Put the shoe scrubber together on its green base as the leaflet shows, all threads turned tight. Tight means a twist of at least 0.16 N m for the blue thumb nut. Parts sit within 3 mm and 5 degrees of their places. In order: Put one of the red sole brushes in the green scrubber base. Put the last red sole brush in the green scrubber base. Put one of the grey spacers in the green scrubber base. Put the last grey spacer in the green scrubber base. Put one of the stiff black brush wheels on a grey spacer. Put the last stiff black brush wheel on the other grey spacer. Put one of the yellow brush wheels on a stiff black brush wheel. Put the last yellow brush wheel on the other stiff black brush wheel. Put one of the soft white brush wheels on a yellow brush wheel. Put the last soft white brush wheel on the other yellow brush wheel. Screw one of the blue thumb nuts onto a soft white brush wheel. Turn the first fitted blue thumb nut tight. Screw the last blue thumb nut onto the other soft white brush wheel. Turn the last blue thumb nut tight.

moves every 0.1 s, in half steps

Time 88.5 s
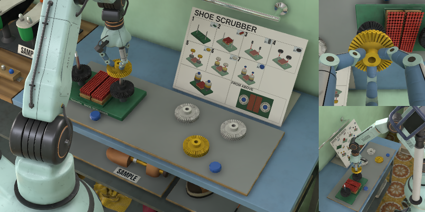C543 R458771597500600500453500588023t500480646i517510646m483509647e442654529

R500534500
R500522500
hold
hold
hold
R500536500
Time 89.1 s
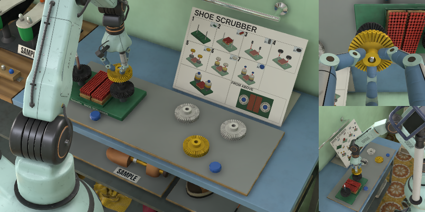C543 R458774597500600500453500588023t500480646i517510646m483509647e442656531

R500566500
R500556502
R500528500
R500510500
hold
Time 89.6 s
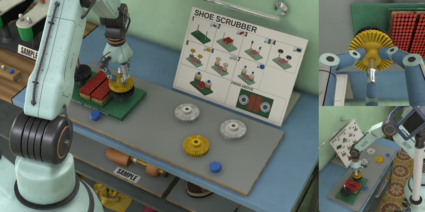C543 R458786597500600500452500588023t500480646i517510646m483509646e444661536

hold
Rt500506497i492496497m509495496
R500498500t500501500i499500500m501500500
R500488500t500498500i502501500m498501500
R500472498t500496500i503502500m497502500
R500448498t500489499i509505499m490505499
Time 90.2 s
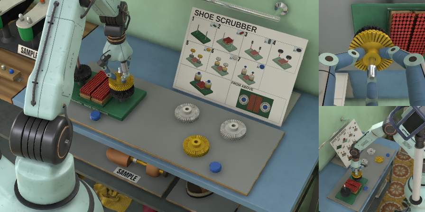C543 R458783597500600500453500588028t500478647i519511647m481511647e443659535

R500428498t500489500i510506500m489506499
R505414494t500493500i507504500m492504500
R515408487
R530420475
R543438462
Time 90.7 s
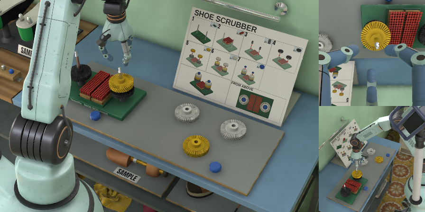C543 R461760594500600500452500588048t500468646i528516646m472516647e442650523

R556468449
R565494440
R571514436
R573530435
R571542438
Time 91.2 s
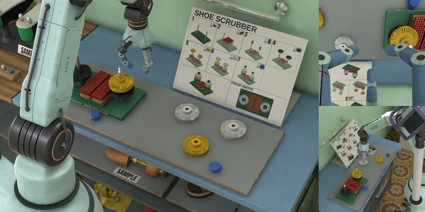C543 R479759578499600500453499588048t500468646i528516646m471516647e447646514

R567546440500500498500
R565550440
R563552440
R565554442
R565552444
